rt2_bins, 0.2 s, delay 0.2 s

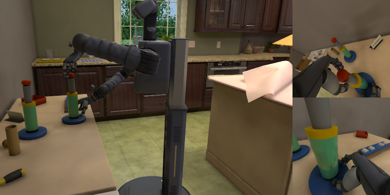R 491 -123 34, 33 49 -81, 88 -47 8, 55, tips 21 17 124, 24 89 126, 9 86 123, -10 41 64, -22 40 58. L 508 -88 293, 0 0 -100, -57 -82 0, 47, tips 15 -16 125, 23 -78 126, 7 -78 126, -10 -40 66, -21 -39 59. Base. Camera 109 1299 546, -4 -96 -27, -100 3 2

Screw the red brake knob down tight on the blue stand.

0 128 128 128 128 128 128 71 128 128 128 128 128 128 128 128 128 128 128 128 128 128 128 128 128 128 128 128 113 161 128 128 128 128 129 128 128 129 128 128 128 128 128 128 128 128 128 128
